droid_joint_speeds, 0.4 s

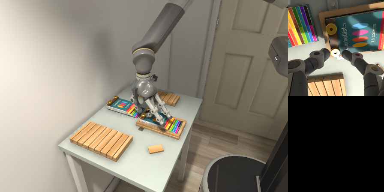R joints -8 63 18 84 -39 44 -136, 636 216 72, 0 0 -100, -96 29 0, 24, tips 0 -25 176, 30 122 159, 0 23 178, -30 124 157. Torso joints 892. Base. Camera 369 869 599, 32 -79 -53, -93 -37 -1

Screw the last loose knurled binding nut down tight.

[0.10, 0.03, 0.15, 0.00, -0.21, 0.05, -0.93, 0.84, 0.000, 0.000, 0.000, 0.000, 0.000, 0.000, 0.000, 0.000, 0.000, 0.000, 0.000, 0.000, 0.000, 0.000, 0.000, 0.000]
